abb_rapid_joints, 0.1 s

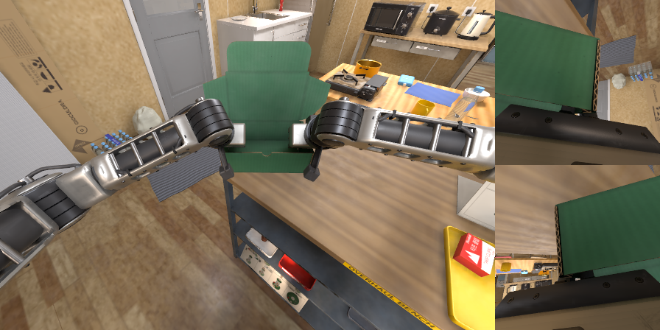R joints 75 44 -84 115 38 -78 76, 527 -154 1005, 67 -2 -74, 3 100 0, 9. L joints 57 22 -63 106 24 -93 63, 533 56 1005, 67 -1 -74, 2 100 0, 9. Torso joints 464. Base. Head 0 46. Camera 121 0 1339, 70 0 -72, -1 -100 0
T_ROB_R: MoveAbsJ [75.0,44.0,-83.6,114.6,38.3,-78.3,75.6], vmax, fine, tool0;
T_ROB_R: g_MoveTo 9.0;
T_ROB_L: MoveAbsJ [57.5,21.6,-63.2,105.9,23.9,-92.5,63.4], vmax, fine, tool0;
T_ROB_L: g_MoveTo 9.0;
Set_torso [464.3];
Set_base [0.0,0.0,0.0];
Set_head [-0.4,45.7];

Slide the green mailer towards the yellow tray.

T_ROB_R: MoveAbsJ [75.0,43.8,-83.6,114.6,38.0,-78.7,76.1], vmax, fine, tool0;
T_ROB_R: g_MoveTo 0.0;
T_ROB_L: MoveAbsJ [57.4,21.6,-63.1,106.1,24.0,-92.6,63.5], vmax, fine, tool0;
T_ROB_L: g_MoveTo 0.0;
Set_base [14.2,-0.7,-6.0];
